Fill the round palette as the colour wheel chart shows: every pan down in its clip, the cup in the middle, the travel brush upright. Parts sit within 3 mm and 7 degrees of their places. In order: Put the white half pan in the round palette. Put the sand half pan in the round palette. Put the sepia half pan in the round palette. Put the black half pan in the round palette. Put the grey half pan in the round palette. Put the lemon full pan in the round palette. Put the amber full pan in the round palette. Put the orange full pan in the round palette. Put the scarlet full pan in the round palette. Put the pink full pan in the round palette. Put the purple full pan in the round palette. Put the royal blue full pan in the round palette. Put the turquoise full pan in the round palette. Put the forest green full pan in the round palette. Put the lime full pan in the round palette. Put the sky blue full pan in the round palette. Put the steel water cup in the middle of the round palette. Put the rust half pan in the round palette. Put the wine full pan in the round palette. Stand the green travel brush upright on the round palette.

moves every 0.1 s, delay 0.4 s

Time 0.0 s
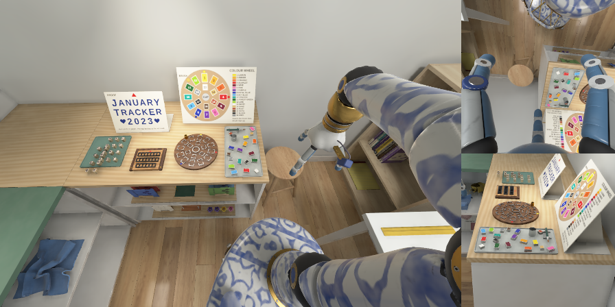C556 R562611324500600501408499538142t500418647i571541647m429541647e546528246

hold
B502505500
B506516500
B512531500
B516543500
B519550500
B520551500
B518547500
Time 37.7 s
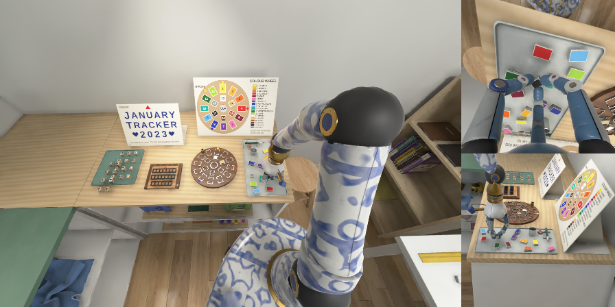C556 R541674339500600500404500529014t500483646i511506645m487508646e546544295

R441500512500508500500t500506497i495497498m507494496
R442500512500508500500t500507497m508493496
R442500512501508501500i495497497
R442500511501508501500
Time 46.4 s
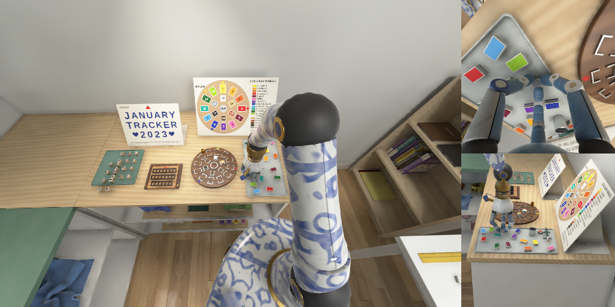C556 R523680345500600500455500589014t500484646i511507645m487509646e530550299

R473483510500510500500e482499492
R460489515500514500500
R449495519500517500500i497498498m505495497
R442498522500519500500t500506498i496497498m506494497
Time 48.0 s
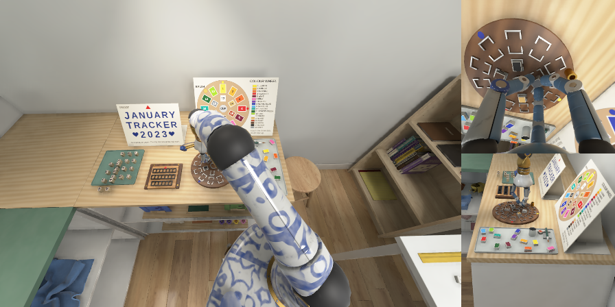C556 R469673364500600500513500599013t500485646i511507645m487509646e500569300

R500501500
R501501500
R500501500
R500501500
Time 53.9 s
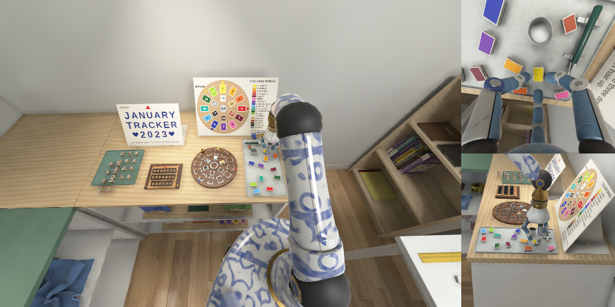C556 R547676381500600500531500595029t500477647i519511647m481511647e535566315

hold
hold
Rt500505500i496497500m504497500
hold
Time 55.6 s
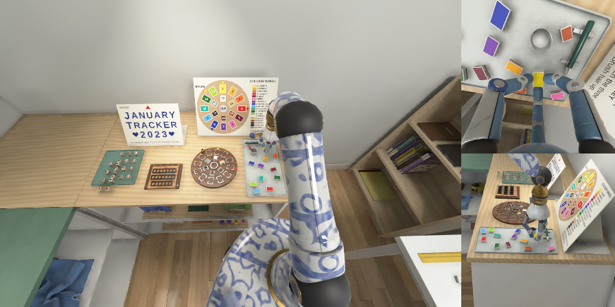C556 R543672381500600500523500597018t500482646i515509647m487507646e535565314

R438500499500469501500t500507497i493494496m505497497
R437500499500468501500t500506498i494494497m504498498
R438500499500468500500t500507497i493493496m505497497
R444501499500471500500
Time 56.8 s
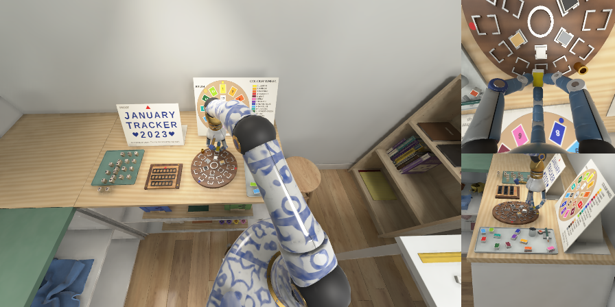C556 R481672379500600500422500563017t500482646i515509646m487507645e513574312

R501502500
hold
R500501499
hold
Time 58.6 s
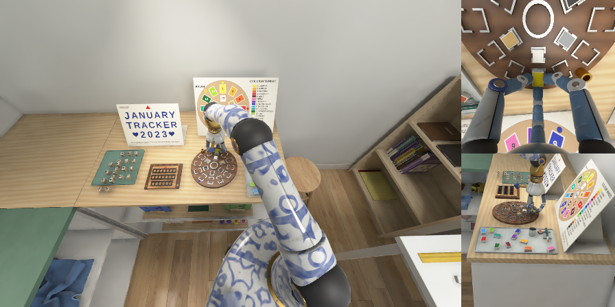C556 R481677379500600500421500561018t500482646i516509646m487507646e512577314

Rt500508496i494494497m504497497
Ri494493497
Rt500506498i495495498m503498499
R501501500500499499500t500502500i498498500m501499500
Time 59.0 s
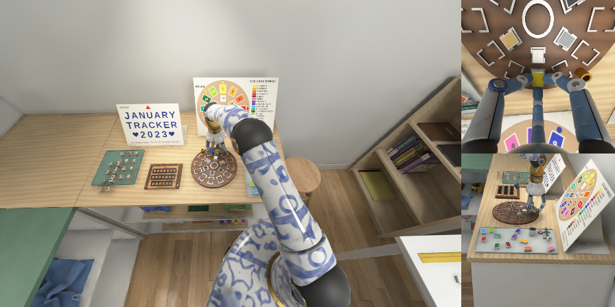C556 R481678379500600500421500561017t500482646i515508646m487507646e512577314

Rt500499500i501500500m499500500
R500501500t500499500i501501500m499501500
Rt500498500i502501500m498501500
R500499500t500498499i503501500m497502500
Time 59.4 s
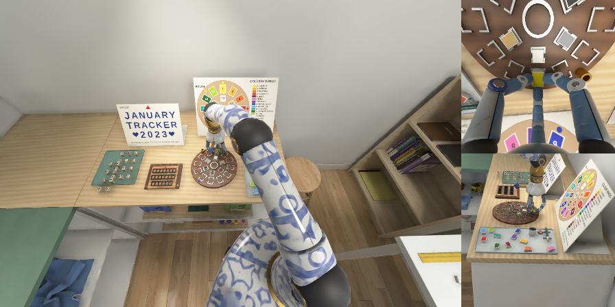C556 R481678379500600500421500561017t500482646i515508646m488507645e512577314

R500497500t500497499i504502500
R500493500t500498500
R502488500i501501501m497502501
R510486498500502500500m497502501
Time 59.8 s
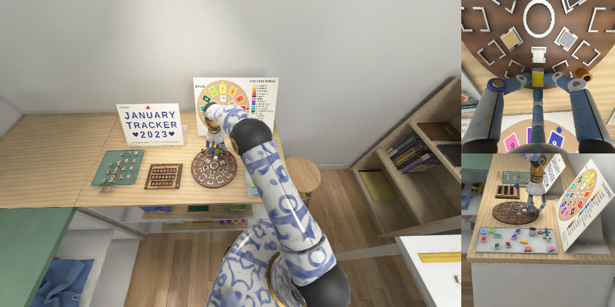C556 R481678379500600500420500561020t500480647i516509645m486508645e512578314

R522486496500503500500m497502501
R535490494500504500500
R544494493500504500500i500501500
R552497492499505500500e522479494
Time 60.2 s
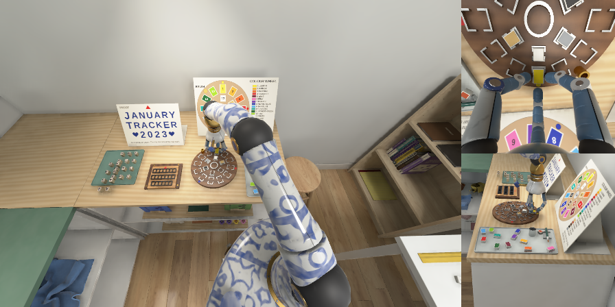C556 R481675379500600500420500561027t500477646i520511646m483509645e512576313

R557498491499505500500
R558499490499505500500
R559500490500505500500
R560500491500506500500
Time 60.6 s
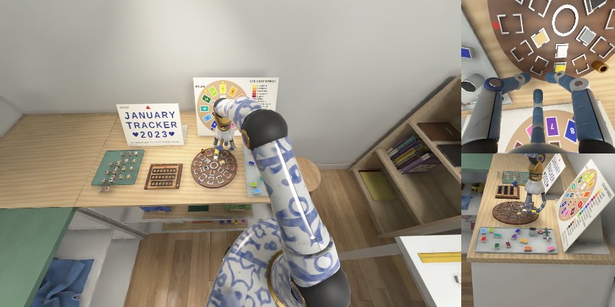C556 R494671377500600501424500565029t500477647i519511647m481511646e519567311

R558500491499506499500
R550503492499505499500
R540507494500503500500
R527510496500503500500
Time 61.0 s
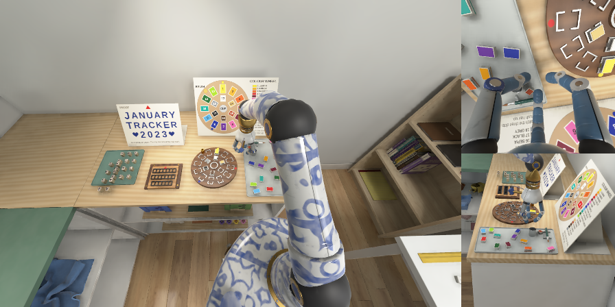C556 R518670374500600501429499570029t500477647i519512647m481511646e530560309

R517511497
R507508499
R502504500
R500502500
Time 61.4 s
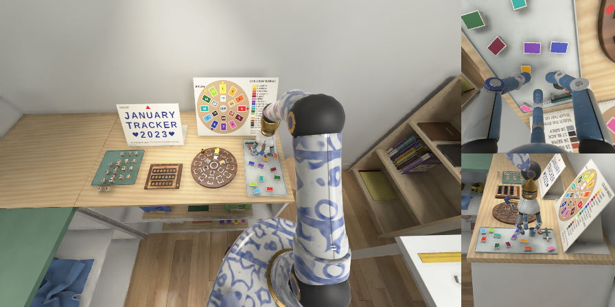C556 R539672371500600500434499575029t500477647i519512647m481511646e540557308

hold
hold
hold
R500500500
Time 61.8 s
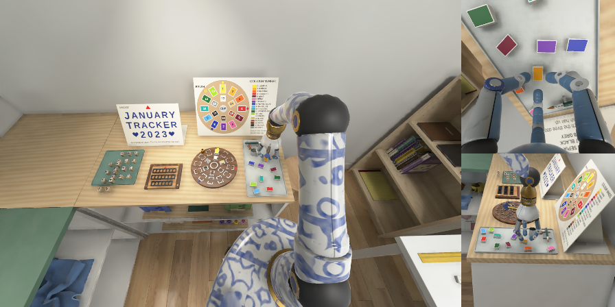C556 R544675370500600500435500576029t500477647i519512647m481511646e542558310

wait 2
R500505499
R500509499500501500500
R500510499
R500507500
hold
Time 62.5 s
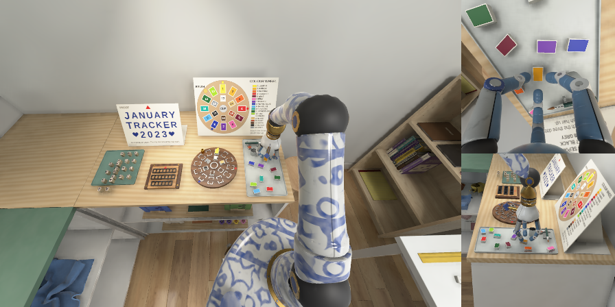C556 R544676370500600500435500576029t500477647i519512647m481511646e542558310

hold
hold
Rt500503500i498498500m502499500
Rt500505500i496497500m504498500
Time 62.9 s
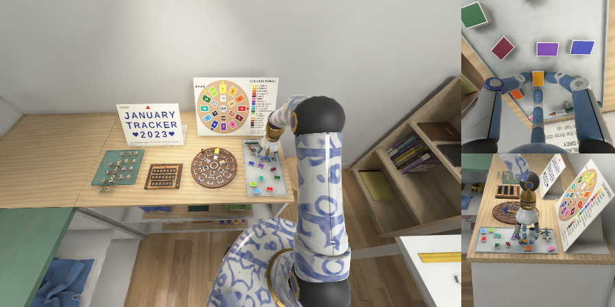C556 R544680370500600500436500577029t500477647i519512647m481511646e542560311

Rt500505500
Rt500505500i496497500m504498500
Rt500501499i498499499m501499499
Rt500504498i494496497m505497498
R500499500t500506497i491494495m507496496
R500493500
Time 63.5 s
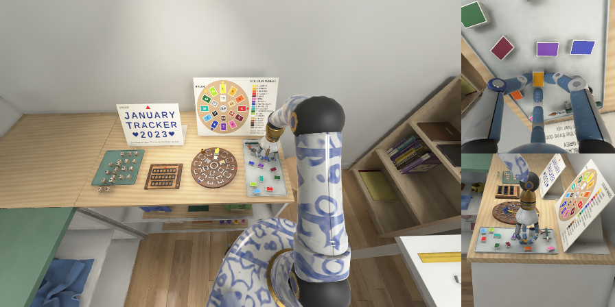C556 R544680370500600500436500577022t500481647i517510647m484510646e542560311

R499486500i493495497m504498498
R492481501500502500500t500505498i495496498m502499499
R482480502500504500500
R468484503500506500500i495495497
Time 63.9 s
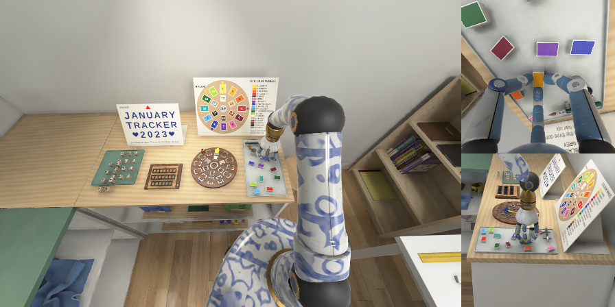C556 R544679370500600500436500577018t500482646i515510646m487508645e542560311

R456490505500508500500e472501497
R446496506500509500500
R441499506500509500500
R439499506500510500500t500506497i494494496m504498498
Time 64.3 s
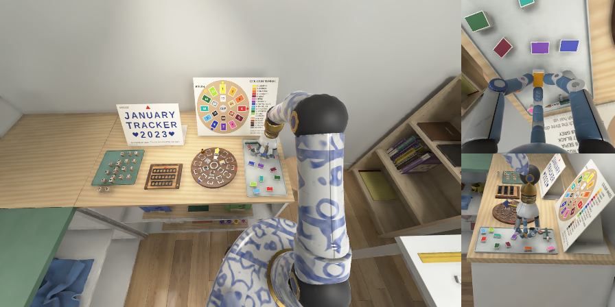C556 R540673370500600500438500578018t500483646i515510646m487508645e540557308

R441500506500509500500t500507497i493493496m505497498
R447502505500508500500
R456504504500507500500m505497498
R470505504501505500500i493493496
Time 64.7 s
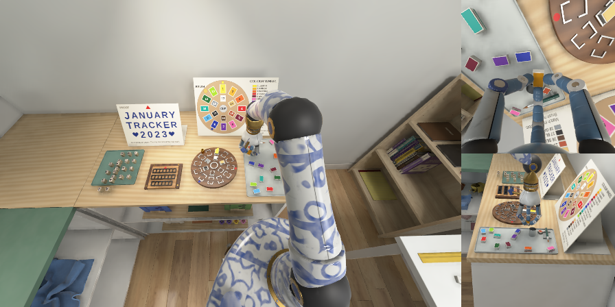C556 R519670373500600500448500585018t500483646i515510646m487508645e528559307

R480506502501503501500t500506498i494493497m504498498
R490507501t500505498i496494497m502499499
R497506500
R500504500
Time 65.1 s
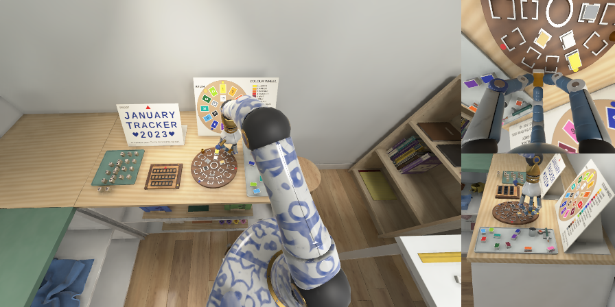C556 R497671374501600499459501591017t500483646i515509646m487507645e516565308

R501503500
R501503500
hold
R500501500
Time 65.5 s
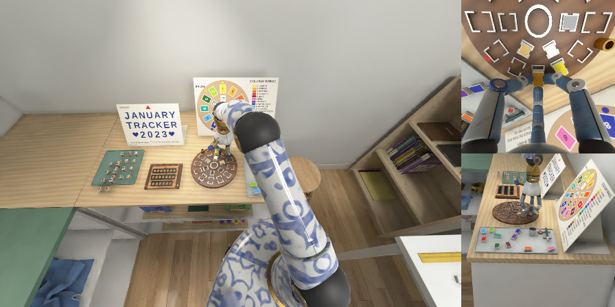C556 R491674375500600500461500592018t500483646i516509646m487508645e513568309

R500501500
R500501500
hold
R500500500
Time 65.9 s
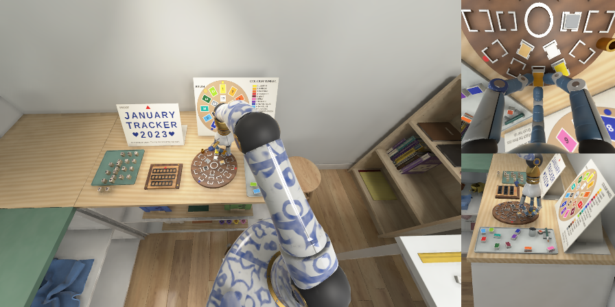C556 R491675375500600500461500592018t500483646i516509646m487508645e513569309

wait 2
R500501500500501500500
R501503499500502500500
R501505499
R500505500
R500504500
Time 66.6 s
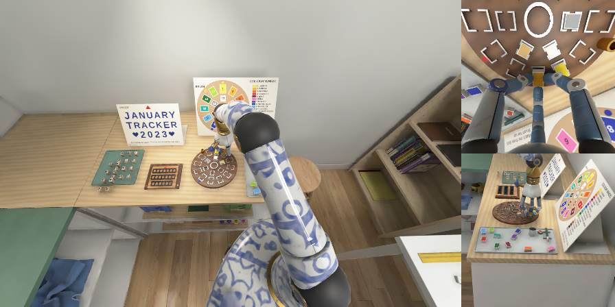C556 R491675375500600500461500592018t500483646i516509646m487508645e513569309

hold
hold
Ri495495498m501498499
hold
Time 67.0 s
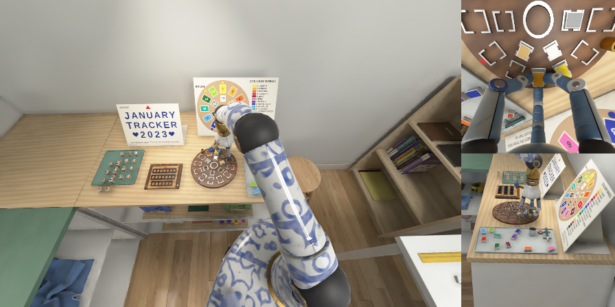C556 R491677375500600500463500593018t500483646i516509646m487508645e513570310

hold
Rt500503499i498497499m501499500
Rt500499500i500500499m501500500
Ri501500500m499501500
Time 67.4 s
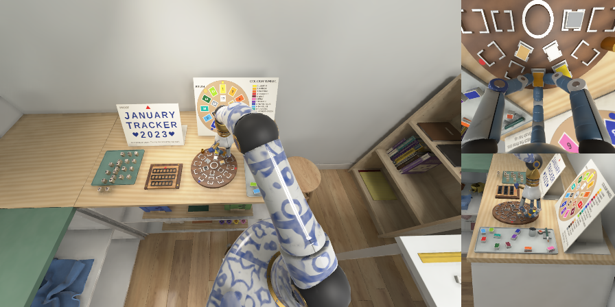C556 R491677375500600500463500593018t500483646i516509646m487508645e513570310

R500500500t500499500i502501500
R500499500t500498500i502501500m497501500
R500497500t500497500i503502500m497502500
R500493500
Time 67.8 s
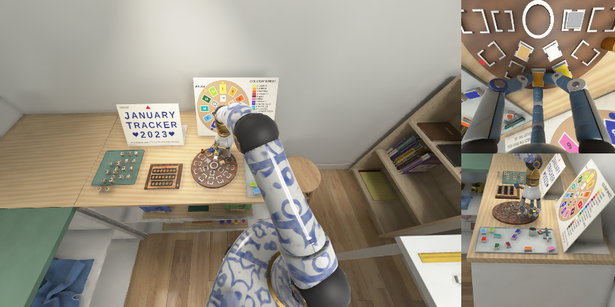C556 R491677375500600500463500593019t500482647i516509646m487508645e513570310

R502488500t500498500m497502501
R510486500500497500500i501500501m497502501
R522487500500493500500
R535490499499488500500m498501501
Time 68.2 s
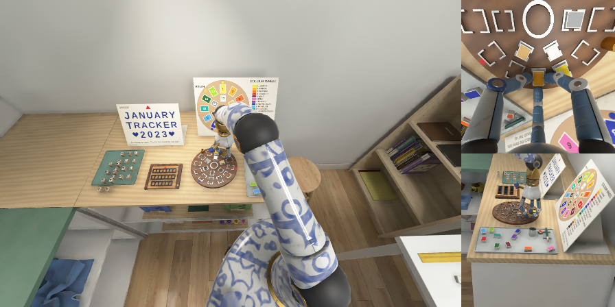C556 R491677375500600500463500593023t500479647i518510646m485509645e513570310

R545494499499486500500
R554498499500484500500
R558499499500483500500e529490501
R560499499500483500500i500501500
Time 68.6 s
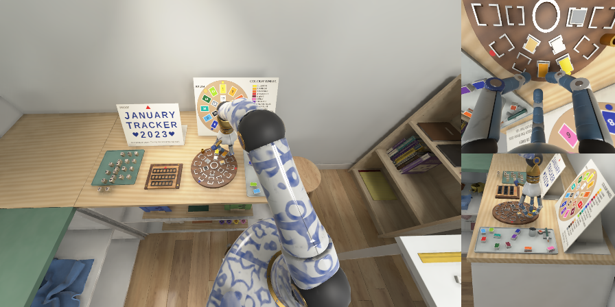C556 R496672375500600500458499591029t500477647i520511647m482511646e516566309

R560499499499483499500
R561500499499483499500
R558501499500483500500
R552503499500485500500
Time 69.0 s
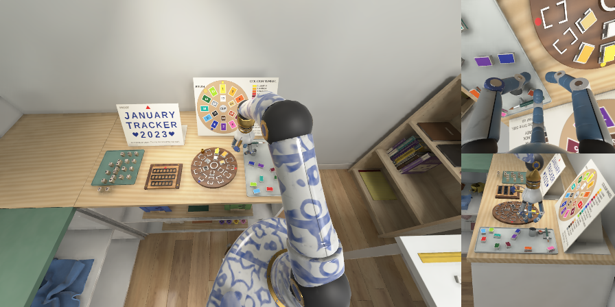C556 R517671375499600500439499579029t500477647i520511647m480511647e528560309

R542506499500488500500
R528510499500491499500
R517511500500494499500
R507508500500497500500
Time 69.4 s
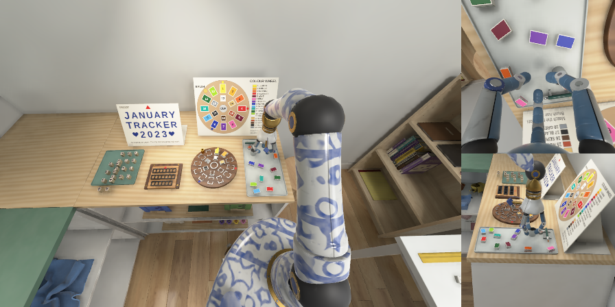C556 R542671375500600500422500562030t500477647i520512647m480511647e542558310

R502505500
hold
R500501500
hold
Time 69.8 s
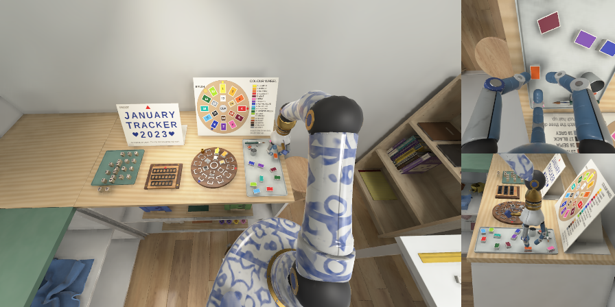C556 R555674375500600500414500550030t500477647i520512647m480511647e550560311

hold
hold
R500504500
R501508500
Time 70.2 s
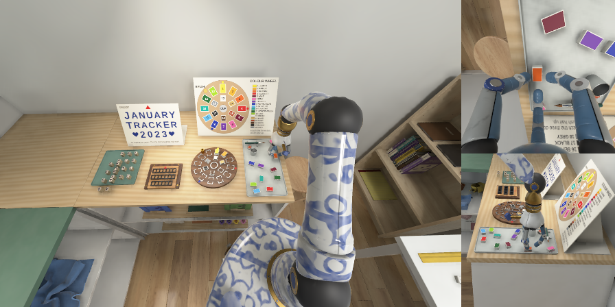C556 R556676375500600500413500550030t500477647i520512647m480511647e551561312

R501508500
R500506500
R498504499
R497502500
R498501500
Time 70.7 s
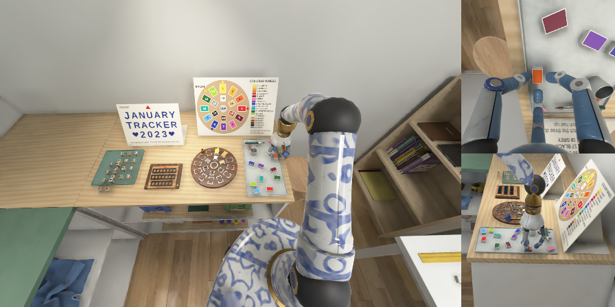C556 R556678375500600500413500550030t500477647i520512647m480511647e551562312

hold
hold
R499501500
R497500500t500499500
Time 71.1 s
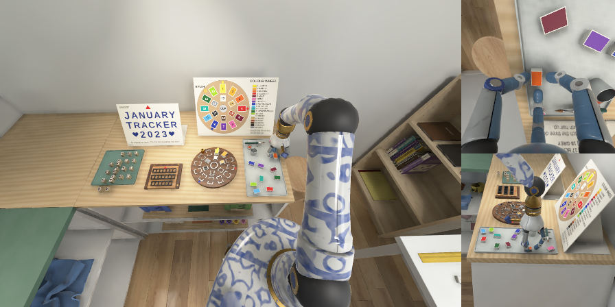C556 R555679375500600500413500550030t500477647i520512647m480511647e551563313

R496501500
R497501500
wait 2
Rt500503500i497498500m503498500
Rt500505500i495497500m505497500
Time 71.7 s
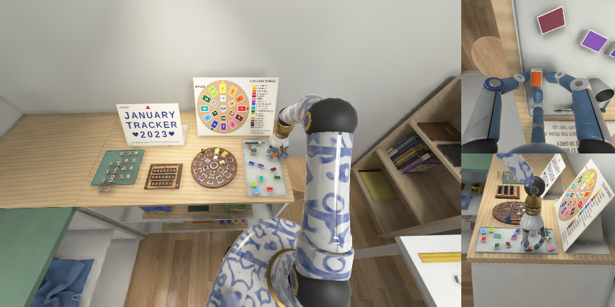C556 R554679375500600500413500550030t500477647i520512647m480511647e550563313

Rt500505500
Rt500505500i495497500m504497500
Rt500502499i497498498m503498498
Rt500505497i493495496m506496496
R500499500t500507496i491494494m508496495
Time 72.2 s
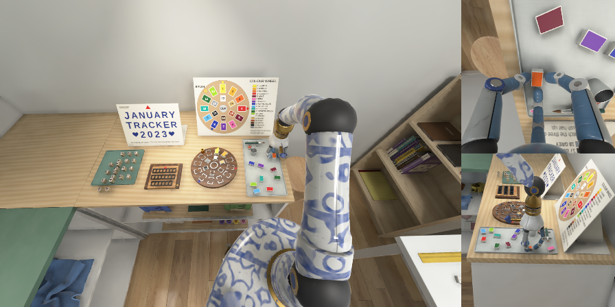C556 R554680375500600500413500550025t500479647i518511647m483510647e550563313

R500493499t500506497i493495496m505498497
R498486499500502500500t500504498i495496497m503499499
R491481498500508500500
R480479497500516500500i495496498
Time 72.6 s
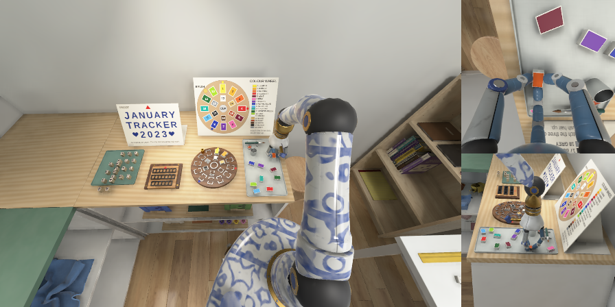C556 R554679375500600500413500550018t500482646i515509647m486507646e550563313

R466484495500524499500
R453490494499530499500t500505498i494495497m505497498
R442496492499534500500t500506498i493494496
R437499491500537500500i492494496m506497498
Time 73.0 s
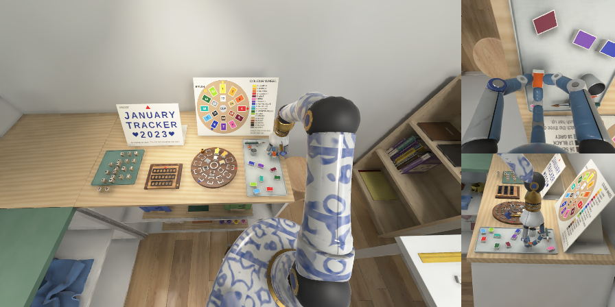C556 R552675374500600500416500554018t500482646i515509646m487508645e549560311

R436500490501538500500
R436500490500537500500e455504489
R444501492500532500500m505497497
R453503493500527500500
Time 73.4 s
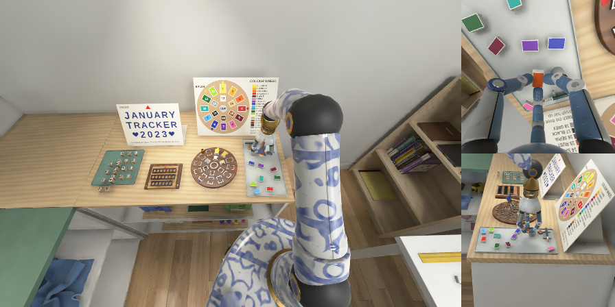C556 R534670372500600500444501583018t500482646i515509646m487507645e536557308

R468505495500520500500
R479506497500513500500
R489507499
R496506499501502501500i494494497m503498499
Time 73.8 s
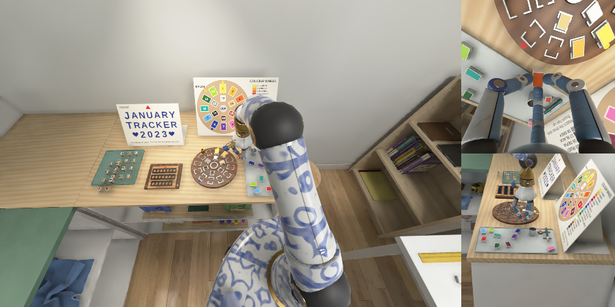C556 R509670368500600500491500600017t500482646i515509646m487507646e519558303

R500504500t500504498i496495497m502499499
R501503500
R500503500
hold
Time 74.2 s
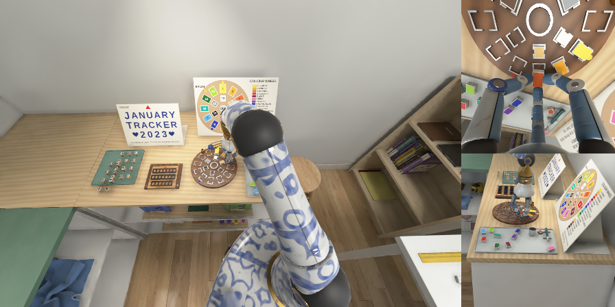C556 R498673366501600499513501599017t500482646i515509646m487507645e512561302

R500501500
R501501500
hold
R500501500
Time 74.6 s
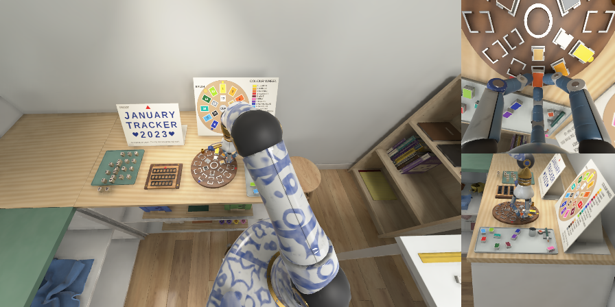C556 R498674366500600500513500599018t500482646i515509646m487507646e512562303

hold
R500500500
hold
hold
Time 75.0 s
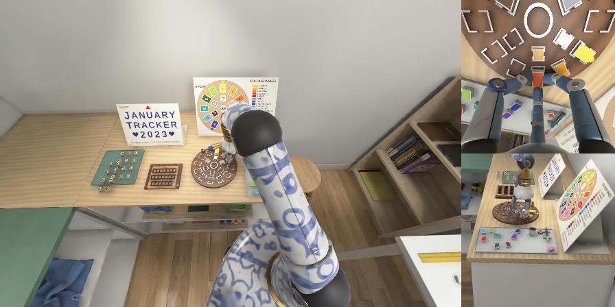C556 R498675366500600500513500599018t500482646i515509646m487507646e512562303

R500501500500498500500
R500503500500496500500
R500505500
R500505500500498500500
R500503500
R500501500
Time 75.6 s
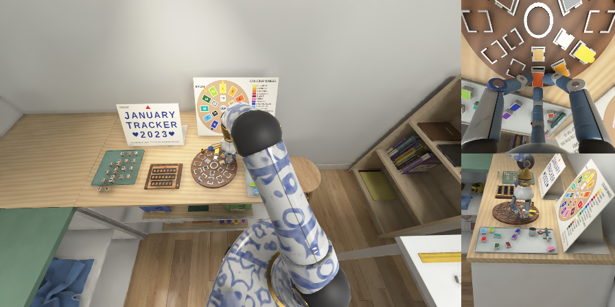C556 R498675366500600500512500599018t500482646i515509646m487507646e512562303

Rt500505498m501499500
R500500500
hold
hold
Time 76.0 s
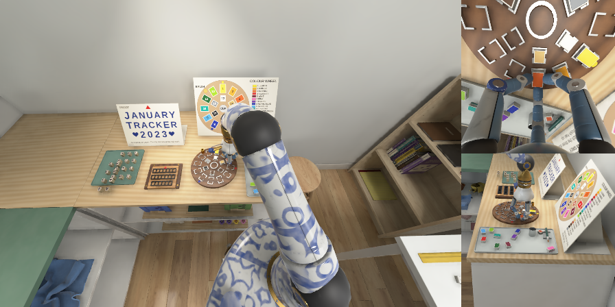C556 R498677366500600500508500600018t500482646i515509646m487507646e512563304

Rt500503499i498498499
Rt500501500i500500501m500500499
Rt500499500i501500500m499501500
Rt500498500i502501500m498501500
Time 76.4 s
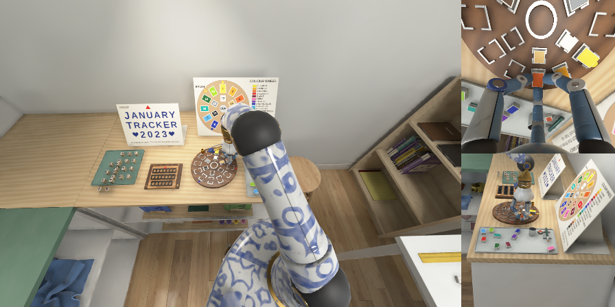C556 R498677366500600500508500600018t500482646i515509646m486508646e512563304

R500499500t500498499m498501500
R500497500t500498500i503501500m497502500
R500493500t500498500i502501500
R502489498i502501500m496502500
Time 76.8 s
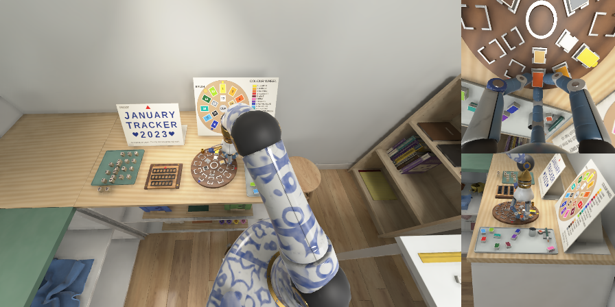C556 R498677366500600500508500600020t500480647i516509646m486508646e512563304

R510489491500497500500
R520492482499493500500
R530496473499488500500m499501501
R537498466500485500500
